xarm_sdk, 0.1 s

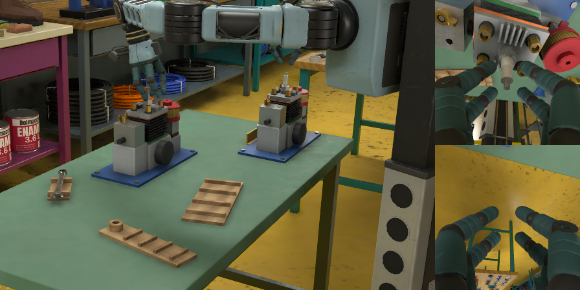R 548 -247 220, 16 -25 -96, 84 54 0, 19, tips 19 -18 131, 19 17 131, -19 17 131, -19 -17 131. L 513 318 202, -25 -16 -96, 54 -84 0, 26, tips 19 22 132, 19 -21 131, -19 -21 131, -19 21 131. Base. Camera -837 1414 648, 67 -67 -32, -69 -72 3
right.set_servo_cartesian([547.7, -246.7, 219.7, -179.8, 17.2, 122.6])
right.set_gripper_position(142)
right.move_thumb(18.6, -17.8, 131.0)
right.move_index(18.6, 17.1, 131.0)
right.move_middle(-18.6, 17.3, 130.7)
right.move_ring(-18.6, -16.9, 131.3)
left.set_servo_cartesian([512.7, 317.8, 202.4, 180.0, 17.0, 32.5])
left.set_gripper_position(200)
left.move_thumb(18.9, 21.7, 131.5)
left.move_index(18.6, -20.7, 131.5)
left.move_middle(-18.6, -20.6, 130.8)
left.move_ring(-18.6, 20.8, 130.8)
base.move(0.0, 0.0, 0.0)

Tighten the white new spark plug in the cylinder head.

right.set_servo_cartesian([547.8, -246.8, 219.6, -179.9, 17.2, 122.6])
right.set_gripper_position(140)
right.move_index(18.6, 16.6, 131.0)
right.move_middle(-18.6, 17.4, 130.7)
right.move_ring(-18.6, -17.1, 131.3)
left.set_servo_cartesian([521.4, 311.0, 202.7, 180.0, 17.0, 71.0])
left.set_gripper_position(202)
left.move_thumb(18.9, 21.6, 131.5)
left.move_index(18.6, -20.6, 131.5)
left.move_middle(-18.6, -20.7, 130.7)
left.move_ring(-18.6, 20.2, 130.6)
